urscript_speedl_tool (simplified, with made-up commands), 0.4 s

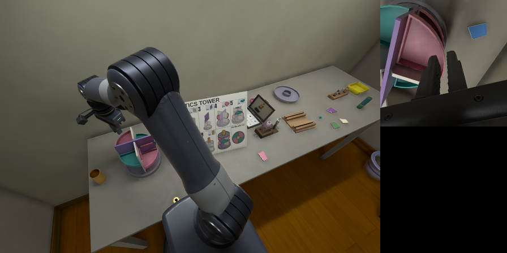R -313 554 418, -1 100 0, -88 -1 47, 12. Base. Camera 760, 0 78 62, 100 0 0

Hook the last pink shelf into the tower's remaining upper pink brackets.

speedl(in_tool([-0.079, -0.057, -0.201, -0.01, 0.06, 0.05]), a=5)
rq_move(222)
set_base([0.000, 0.000, 0.000])
